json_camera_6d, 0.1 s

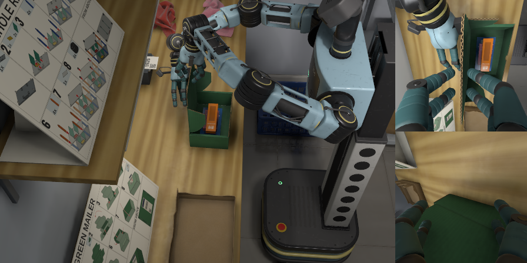R -55 -119 1794, 12 97 22, 19 -24 95, 104, tips 19 -60 131, 19 60 131, -19 60 131, -19 -59 131. L -28 -197 1647, -10 61 79, 99 15 1, 18, tips 19 17 131, 19 -17 131, -19 -17 131, -19 17 131. Base. Camera 2235, -3 -62 -78
{"right": {"position": [-0.055, -0.119, 1.794], "rotation": [-0.975, 0.071, 0.209, 0.187, -0.241, 0.952], "gripper": 0.104, "thumb": [0.019, -0.060, 0.131], "index": [0.019, 0.060, 0.131], "middle": [-0.019, 0.060, 0.131], "ring": [-0.019, -0.059, 0.131]}, "left": {"position": [-0.028, -0.197, 1.647], "rotation": [0.112, -0.778, 0.618, 0.988, 0.152, 0.012], "gripper": 0.018, "thumb": [0.019, 0.017, 0.131], "index": [0.019, -0.017, 0.131], "middle": [-0.019, -0.017, 0.131], "ring": [-0.019, 0.017, 0.131]}, "base": [0.000, 0.000, 0.000]}

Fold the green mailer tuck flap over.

{"right": {"position": [-0.051, -0.069, 1.772], "rotation": [-0.975, 0.080, 0.207, 0.183, -0.238, 0.954], "gripper": 0.104, "thumb": [0.019, -0.059, 0.131], "index": [0.019, 0.060, 0.131], "middle": [-0.019, 0.060, 0.131], "ring": [-0.019, -0.060, 0.131]}, "left": {"position": [-0.028, -0.197, 1.647], "rotation": [0.113, -0.778, 0.618, 0.988, 0.154, 0.013], "gripper": 0.018, "thumb": [0.019, 0.017, 0.131], "index": [0.019, -0.017, 0.131], "middle": [-0.019, -0.017, 0.131], "ring": [-0.019, 0.017, 0.131]}, "base": [0.000, 0.000, 0.000]}
